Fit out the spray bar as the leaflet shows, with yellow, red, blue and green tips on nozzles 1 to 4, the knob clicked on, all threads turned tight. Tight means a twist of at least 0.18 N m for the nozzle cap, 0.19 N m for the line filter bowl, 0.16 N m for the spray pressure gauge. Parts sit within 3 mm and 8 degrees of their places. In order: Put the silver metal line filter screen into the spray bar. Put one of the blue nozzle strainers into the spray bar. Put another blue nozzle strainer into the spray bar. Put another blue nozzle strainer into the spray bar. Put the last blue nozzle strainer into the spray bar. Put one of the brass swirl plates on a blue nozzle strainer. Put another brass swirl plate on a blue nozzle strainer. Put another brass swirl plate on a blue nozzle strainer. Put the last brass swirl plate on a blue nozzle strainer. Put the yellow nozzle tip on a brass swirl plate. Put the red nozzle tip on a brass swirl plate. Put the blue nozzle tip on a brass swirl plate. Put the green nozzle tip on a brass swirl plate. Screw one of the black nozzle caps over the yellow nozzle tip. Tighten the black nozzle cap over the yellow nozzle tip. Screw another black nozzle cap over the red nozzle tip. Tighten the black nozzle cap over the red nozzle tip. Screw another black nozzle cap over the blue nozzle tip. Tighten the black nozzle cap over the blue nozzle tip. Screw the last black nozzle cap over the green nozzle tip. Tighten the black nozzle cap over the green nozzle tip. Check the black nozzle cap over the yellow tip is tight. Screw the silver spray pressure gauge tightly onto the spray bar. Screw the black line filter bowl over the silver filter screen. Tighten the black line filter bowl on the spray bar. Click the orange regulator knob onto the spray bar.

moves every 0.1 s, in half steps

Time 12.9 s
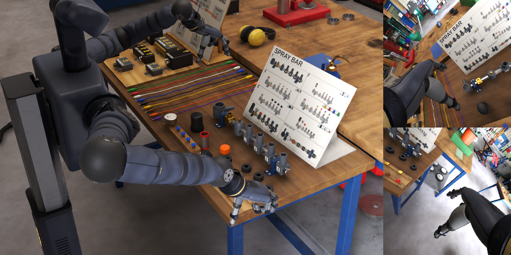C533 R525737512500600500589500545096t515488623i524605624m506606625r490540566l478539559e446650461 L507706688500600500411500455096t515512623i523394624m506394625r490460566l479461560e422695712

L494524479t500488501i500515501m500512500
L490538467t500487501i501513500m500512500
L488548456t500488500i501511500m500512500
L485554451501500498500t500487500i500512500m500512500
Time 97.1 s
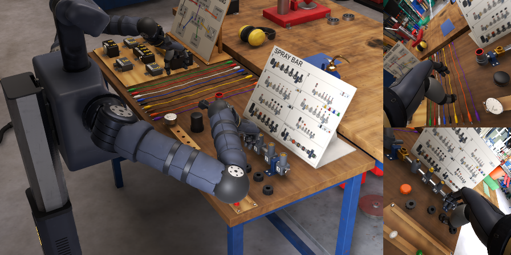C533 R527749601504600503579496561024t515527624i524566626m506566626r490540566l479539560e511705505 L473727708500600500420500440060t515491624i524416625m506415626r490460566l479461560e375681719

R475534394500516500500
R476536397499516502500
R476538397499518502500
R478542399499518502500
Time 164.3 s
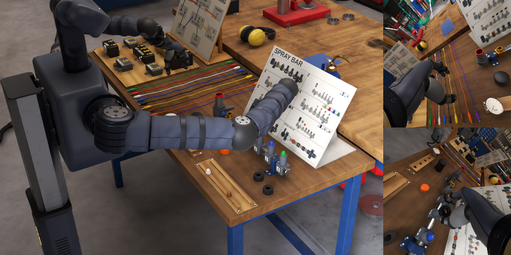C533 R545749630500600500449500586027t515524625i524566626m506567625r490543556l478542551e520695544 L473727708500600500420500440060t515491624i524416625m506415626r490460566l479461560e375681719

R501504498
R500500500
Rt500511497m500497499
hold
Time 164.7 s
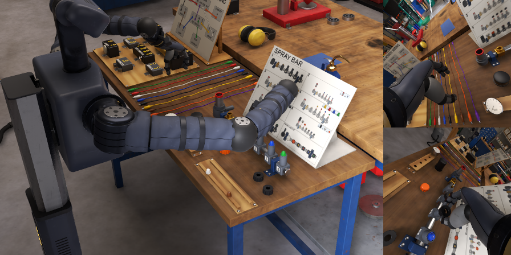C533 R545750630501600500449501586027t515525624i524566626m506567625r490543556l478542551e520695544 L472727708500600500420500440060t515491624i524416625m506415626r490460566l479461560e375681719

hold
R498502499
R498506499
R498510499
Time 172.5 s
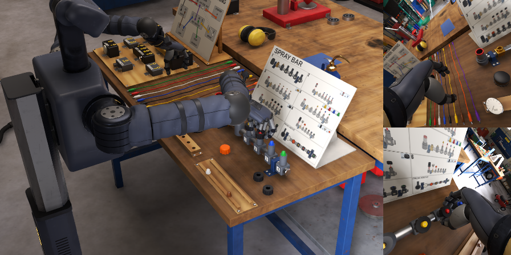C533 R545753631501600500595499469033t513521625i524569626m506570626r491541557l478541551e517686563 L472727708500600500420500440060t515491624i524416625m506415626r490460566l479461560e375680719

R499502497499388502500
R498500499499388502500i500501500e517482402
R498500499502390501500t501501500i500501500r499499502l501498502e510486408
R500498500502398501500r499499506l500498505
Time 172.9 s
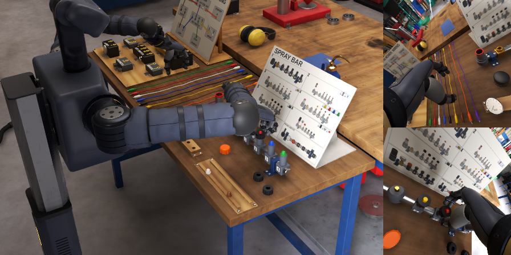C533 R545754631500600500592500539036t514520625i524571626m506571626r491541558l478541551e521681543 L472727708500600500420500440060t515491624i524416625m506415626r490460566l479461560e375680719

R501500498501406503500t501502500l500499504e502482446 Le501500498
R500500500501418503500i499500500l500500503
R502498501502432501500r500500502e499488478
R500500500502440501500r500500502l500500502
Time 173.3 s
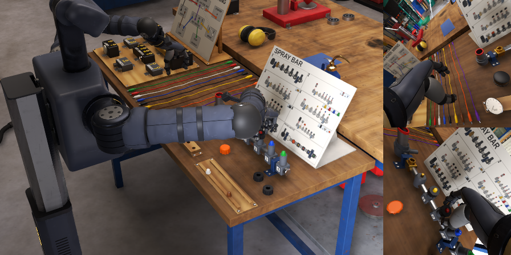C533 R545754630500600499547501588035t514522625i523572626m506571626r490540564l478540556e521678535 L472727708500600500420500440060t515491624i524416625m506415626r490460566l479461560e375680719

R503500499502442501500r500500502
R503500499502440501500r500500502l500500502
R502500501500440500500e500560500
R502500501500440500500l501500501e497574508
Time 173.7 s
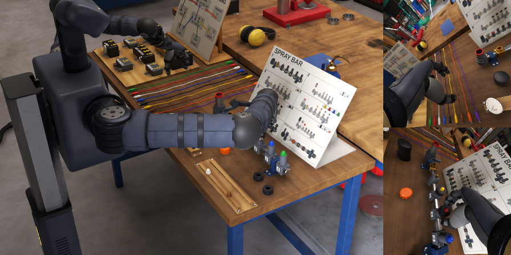C533 R545753630500600500511500599034t514522625i523572626m506571626r490540566l478540558e521685533 L472727708500600500420500440060t515491624i524416625m506415626r490460566l479461560e375681719

R500500500500444500500t501507500i500494500m501494500l501499501e495566515
R498500499502470501500
R498500499502494501500t500501500i500494500m500494500l500500501
R498500499500502500500t500504499i500497499m500498499
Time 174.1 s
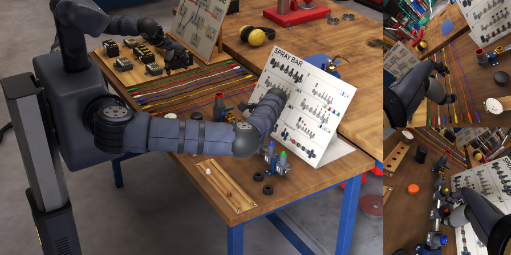C533 R545753630499600501487499599029t515523625i524567626m506567626r490540566l479539559e520693535 L473727708500600500420500440060t515491624i524416625m506415626r490460566l479461560e375680719

Rt501512497i500495498m500496498r500501499l500500499
Rt502518496i499492498m500493497r500500497l501500497
Rt502521494i499491497m499491496
R500500500500508500500t502520495r500500497l501501497
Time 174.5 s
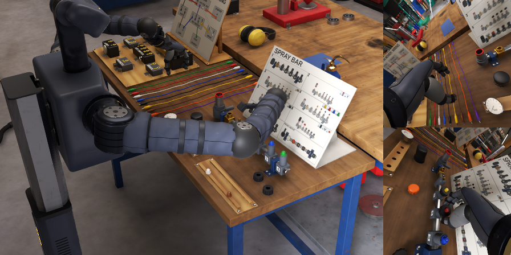C533 R545754630500600500488500599026t515526625i524567626m506567625r490540564l479539557e521693535 L473727708500600500420500440060t515491624i524416625m506415626r490460566l479461560e375681719

R500500500500532500500t502519495r500500497
R500500500498554499500i498491498m500492497r500500497l500500498
R500500500500562500500r500500497l500500498
R500500500500566500500e500476487
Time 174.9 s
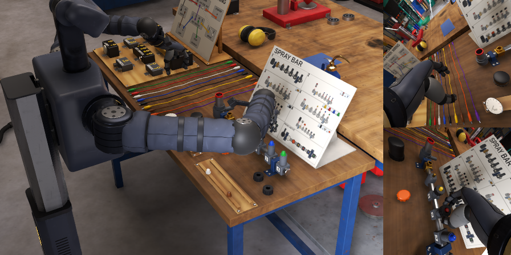C533 R545754630500600499521501598026t514526625i524567625m506566625r490540560l479540554e521688532 L472727708500600500420500440060t515491624i524416625m506415626r490460566l479461560e375681719

R500500500500570500500r500501497l500501498
R499500502500570500500
R499500502501576498500
R499500502501588498500r500501499l500501499
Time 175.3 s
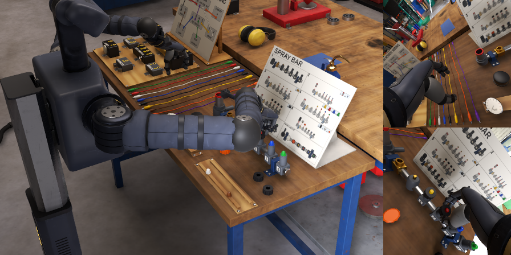C533 R545754630500600500573500568026t514526625i524567625m506566625r490541557l479541552e521687533 L472727708500600500420500440060t515491624i524416625m506415626r490460566l479461560e375680719

R499500502500598500500e499512557
R501500503500606500500
R501500503500612500500t504519495r499501499e491512594
R501500503498614499500
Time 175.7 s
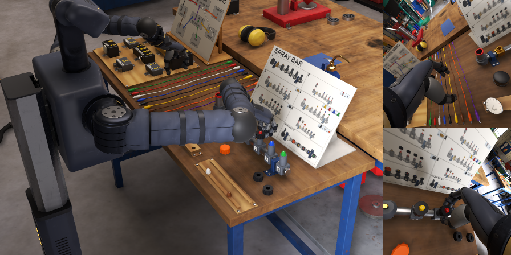C533 R545754630500600501600500496026t514525625i524567625m506566625r490542556l478542551e520690548 L472727708500600500420500440060t515491624i524416625m506415626r490460566l479461560e375681719

R502500501498612499500
R502500501497612501500e468522605
R502500501497598501500t503513497i499494499m500495499
R500500500498554499500t501503500i500499500m500499500
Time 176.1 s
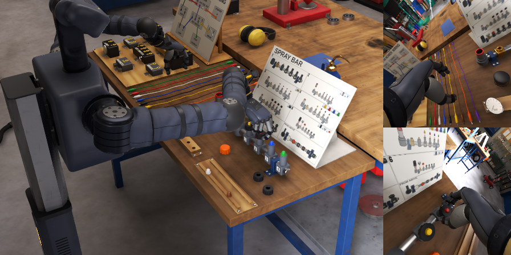C533 R545754630501600500572500431026t513525625i524567626m506567625r490542556l478542551e514695568 L472727708500600500420500440060t515491624i524416625m506415626r490460566l479461560e375681719

R500500500500500500500t501499500i500501500m500501500
R502500501499444502500t501498500i500502500m500502500
R502500501499406502500t501497500i500503500m500503500e530476419
R501500498499390502500t500497500i500503500
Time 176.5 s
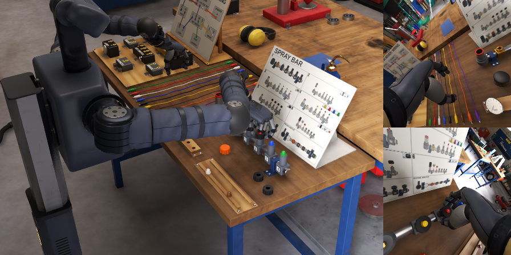C533 R545754631501600500595499470033t514522625i524570626m506570626r490542556l478542551e517693561 L472727708500600500420500440060t515491624i524416625m506415626r490460566l479461560e375681719

R499500497499388502500e524476398
R497500497499388502500
R499500497501390503500e510482404
R501500498502396501500t501501500r500500503l500499502
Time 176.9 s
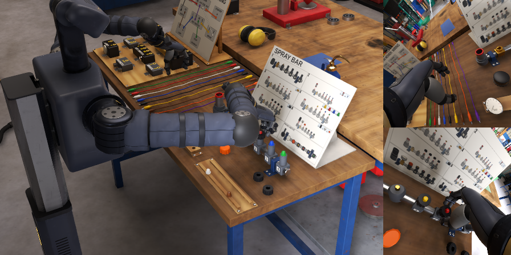C533 R545754630500600500587500549035t513520625i524571626m506571626r490542556l478542552e521688541 L472727708500600500420500440060t515491624i524416625m506415626r490460566l479461560e375681719

R500500500502402501500r500499504l501498505e501478441
R498500499501414503500m501501500r500498507l500499504
R502498501502426501500t501501500
R502498501502434501500r500499505l500500502
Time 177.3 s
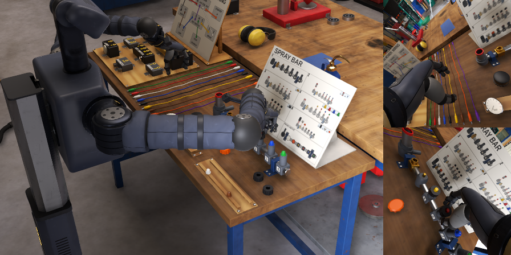C533 R545754630500600499543500590035t514521625i524571626m506571626r490540564l478540556e521685532 L472727708500600500420500440060t515491624i524416625m506415626r490460566l479461560e375681719

R503498499502436501500r500500502
R503500499502436501500r500500502
R502500501500434500500l501500502
R499500502500438500500t500506500i500495500m500495500l501499502e494554523
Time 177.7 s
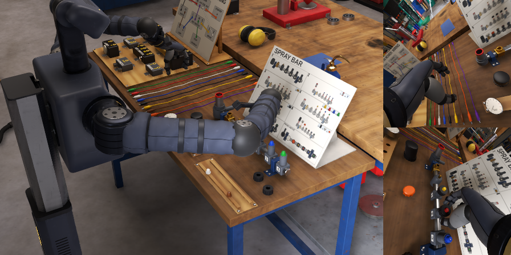C533 R545754630500600500497500600034t515522625i524571626m507571626r490540566l478540558e521691533 L473727708500600500420500440060t515491624i524416625m506415626r490460566l479461560e375681719

R499500502502462501500t500507500i500494500m500494500
Rt500502500i500494500m500494500
R501500498500502500500t500501499i500499499m500494499
R501500498498510499500t500508498i500496499m500497499
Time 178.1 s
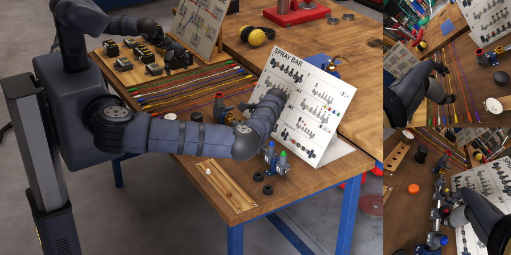C533 R545754631500600500488500599029t515523625i524568626m507566626r490540566l479539559e520696535 L472727708500600500420500440060t515491624i524416625m506415626r490460566l479461560e375681719

R501500498498532499500t501515496i499493498m499495497r500501498l500500498
R501500498500556500500t502520496i499490498m499493497r500500497l501500497
R499500497500568500500t502516496i499492498m500494497r500500497
R498500499500570500500t502515497m500494498r500500497l501501497e501482490
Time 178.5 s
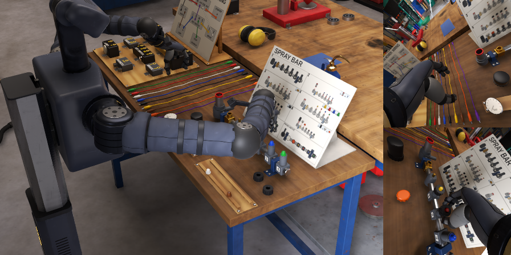C533 R545754630500600500528500596026t514526625i525567626m506567625r490540563l479539556e521691531 L472727708500600500420500440060t515491624i524416625m506415626r490460566l479461560e375681719

R500500500500570500500t503516496i498490497m500492497r500500497
R499500502500570500500t503518495m499491497r500500497l500500498
R499500502500578500500t504519495i498489497m499490497r500500497l500500498
R499500502500592500500t504520495l500500498
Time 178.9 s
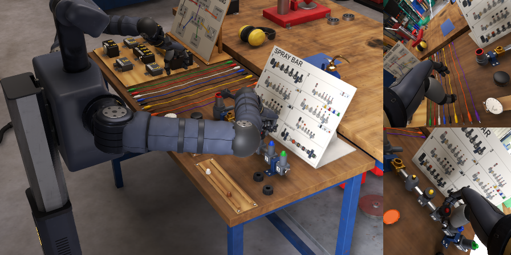C533 R545754630499600500575500567026t514525625i524567626m506566625r490540560l479540553e521691533 L472727708500600500420500440060t515491624i524416625m506415626r490460566l479461560e375680719

R499500502500602500500m500491497r500501497l500501498e499510563
R499500502501608498500m500492497
R499500502498612499500
R499500502498614499500r500501499l500501499e481516604
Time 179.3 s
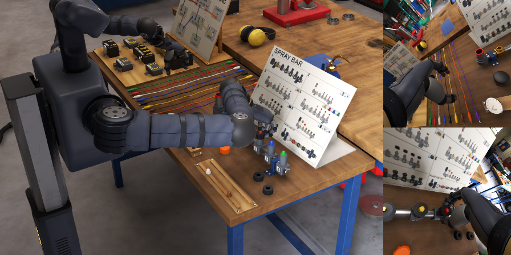C533 R545754630500600501600500492026t514525625i524566625m506565625r490541557l478541552e520694548 L472727708500600500420500440060t515491624i524416625m506415626r490460566l479461560e375681719

R501500503498614499500
R501500503497614501500
R499500502499590502500t503512498i499495499m500496499e469512584
Rt501501500i500499500m500499500
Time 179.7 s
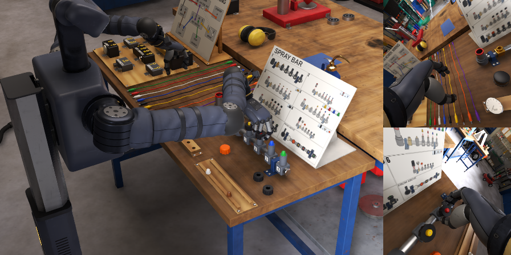C533 R545754630500600501573500432026t512525625i524566626m506566626r490541557l478541551e513698568 L472727708500600500420500440060t515491624i524416625m506415626r490460566l479461560e375680719

R499500502500486500500t501499500i500501500m500501500
R502500501499434502500t502497500i500503500m500502500
R500500500499400502500t502497500i500504500m500503500e531482416
R499500497500390500500t500496500i500504500m500503500
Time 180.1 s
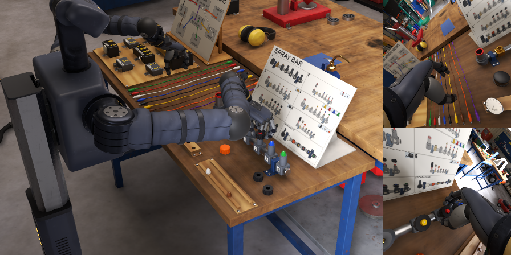C533 R545754631500600500597500475034t514521625i524570626m506569626r490541557l478541551e517696559 L472727708500600500420500440060t515491624i524416625m506415626r490460566l479461560e375680719

R499500497500388500500e522482398
R498500499499388502500t500499500r500499502l500499501
R498502499499388502500t501502499m500501499r500500504l500500503e508482408
R498500499501390503500r500499503l500499503
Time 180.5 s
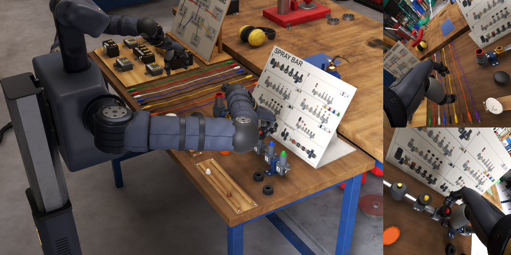C533 R545754630500600499584500554036t514521624i524572626m506571625r490541560l478541553e521692539 L472727708500600500420500440060t515491624i524416625m506415626r490460566l479461560e375681719

R498500499501398503500t501502500r500499506l501498505e502472446
R501498498502414501500l501499504
R503498499502426501500r500500504l500500503
R502500501502432501500l500500502
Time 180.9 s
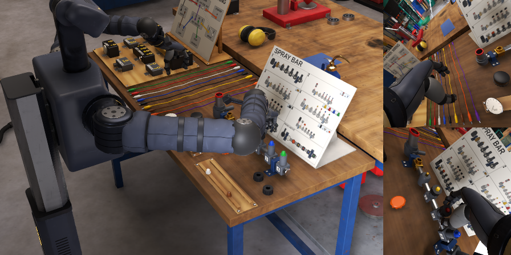C533 R545754630500600499536501593035t515522625i524572626m506572625r490540565l478540558e521688531 L472727708500600500420500440060t515491624i524416625m506415626r490460566l479461560e375681719

R504498501502434501500
R502500501502434501500r500500501
R502500501502432501500t500503500i500497500m500499500l500500501e496542524
R500500500502454501500t500506500i500494500m500495500
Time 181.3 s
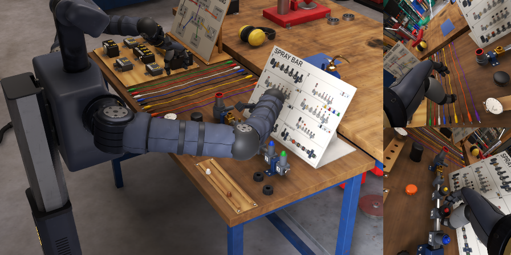C533 R545754630500600500490500599033t515523625i524570626m506571625r490540566l478539559e520694534 L472727708500600500420500440060t515491624i524416625m506415626r490460566l479461560e375680719

R498500499500484500500t500506500i500494500
R498498499500500500500t500501499i500493499m500495500
Rt500503499i499497499m501500500
R500500500500502500500t501511498i499495499m500497499r500500499l501500499
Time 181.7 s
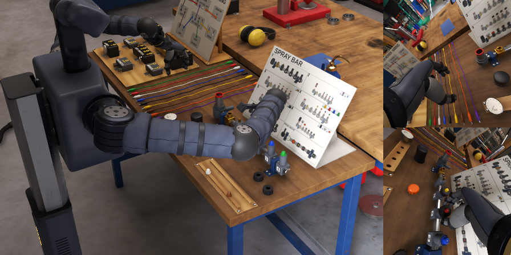C533 R545754631500600500488499599029t515523625i524567626m506567626r490540566l478539559e520696535 L472727708500600500420500440060t515491624i524416625m506415626r490460566l479461560e375680719

Rt502518496i499493498m500495498r500500497l501500497
Rt502521494i499490497m500492497
R500500500500520500500t502520495i498490497r500500497l501500497
R500500500498550499500r500500497
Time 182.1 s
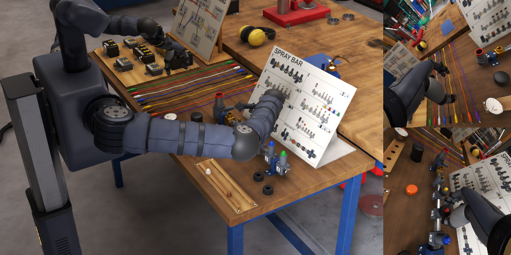C533 R545754630500600500499500600026t514526624i524567626m506567625r490540562l479539556e520695534 L473727708500600500420500440060t515491624i524416625m506415626r490460566l479461560e375680719

R500500500498566499500r500500497l500500498e501478477
R500500500500570500500r500500497l500500498
R500500500502572501500e500494494
R500500500500572500500r500501497l500501498
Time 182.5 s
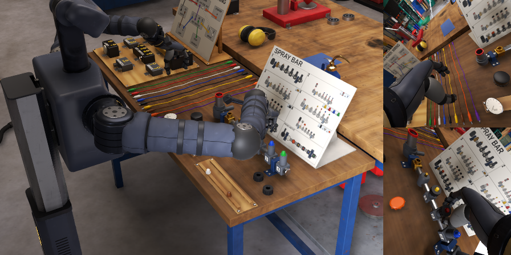C533 R545754630500600500549500587026t514526625i524567626m506567625r491540559l479540554e521691531 L472727708500600500420500440060t515491624i524416625m506415626r490460566l479461560e375681719

R500500500500578500500
R501500503500590500500
R501500503500600500500t504519495r499501499l500501499
R502500501500608500500e496512579
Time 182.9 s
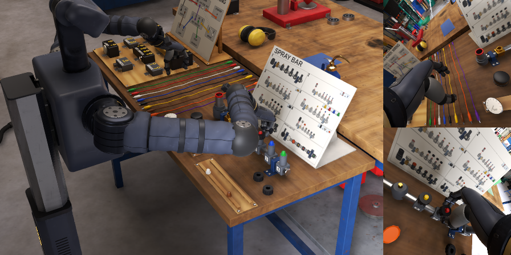C533 R545754630499600501593500537026t514526625i524566625m506567625r490541557l479541552e520694538 L472727708500600500420500440060t515491624i524416625m506415626r490460566l479461560e375680719

R502500501498612499500
R501500503498612499500r500501499l500501499
R501500503498612499500e475518604
R502500501498614499500
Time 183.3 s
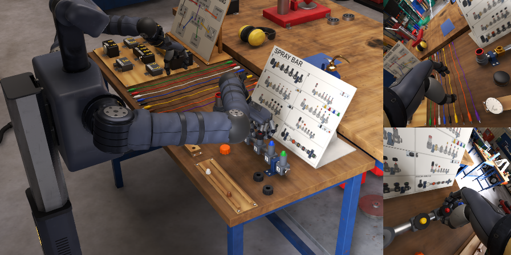C533 R545754630500600501590500457026t513525625i524566625m506567625r490542556l478542551e517698558 L472727708500600500420500440060t515491624i524416625m506415626r490460566l479461560e375680719

R502500501498598499500t503513497i499494498m500495498r500501500e468502593
R500500500497554501500t501503500i500499500m500499500r500500501
R500500500499500502500t501499500i500501500m500501500
R503500499502444501500t501498500i500502500m500502500r500499500
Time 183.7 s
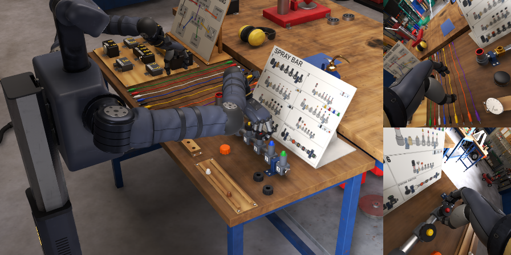C533 R545754630500600500573500432029t513524625i524567626m506569625r490542557l478542551e513698569 L472727708500600500420500440060t515491624i524416625m506415626r490460566l479461560e375680719

R503500499500404500500t501497500i500503500m500503500e532478418
R499500497500390500500t500497500i500504500m500503500
R499500497499388502500m500501500
R498500499499386502500i500501500e517482402
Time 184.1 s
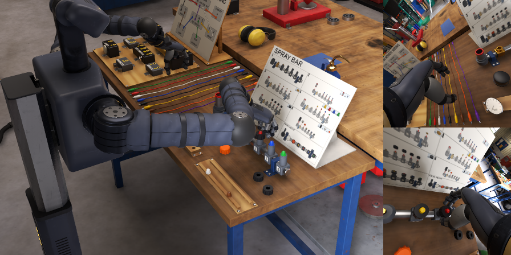C533 R545754631500600500599500511036t513521625i524571626m506571625r490541556l478542551e519694550 L472727708500600500420500440060t515491624i524416625m506415626r490460566l479461560e375681719

R498500499499388502500t501500500r500499504l500500503
R499500497502390501500t501501500l501498505
R501500498502394501500r499501505l501498506e502476439
R503500499502410501500r500500505l500499503
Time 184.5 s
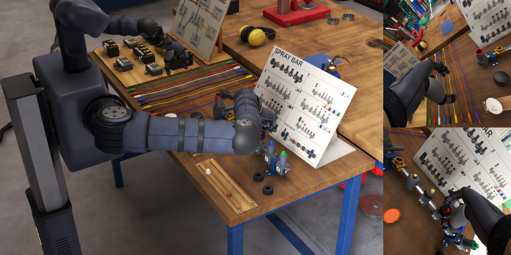C533 R545754630500600499562501579035t514521625i524571626m506571625r490541562l479540556e521690533 L473727708500600500420500440060t515491624i524416625m506415626r490460566l479461560e375681719

R502498501502426501500t501501500r500500504l500500502
R502500501501432503500r500499503l500500502
R504498501501432503500
R502500501502432501500r500500501
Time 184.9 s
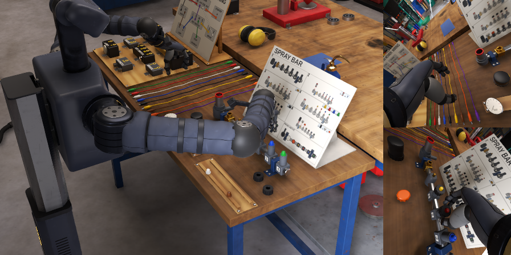C533 R545754630500600499515501599034t515522625i524571626m506571625r490540565l478540559e521690532 L472727708500600500420500440060t515491624i524416625m506415626r490460566l479461560e375680719

R500500500502432501500l500499501
R500500500502448501500t500507500i499494500m500495500e495534520
hold
Rt500502500i500494500m500495500l501500500
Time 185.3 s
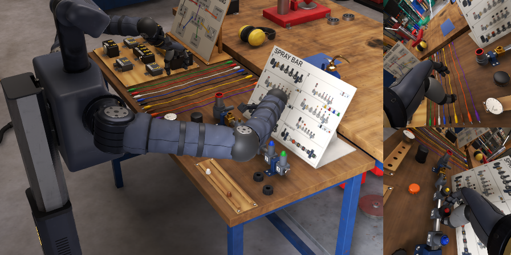C533 R545754630499600500486500599029t515524625i524568626m506567626r490540566l478539559e520696535 L473727708500600500420500440060t515491624i524416625m506415626r490460566l479461560e375681719

R500498500500504500500t500504499i500498499m500499500
R500500500498520499500t501511498i499495499m500497499r500500499
R501500498498546499500t501518496i499493498m500494498r500500497l500500497
R501500498500564500500t502522494i499490497m500492497
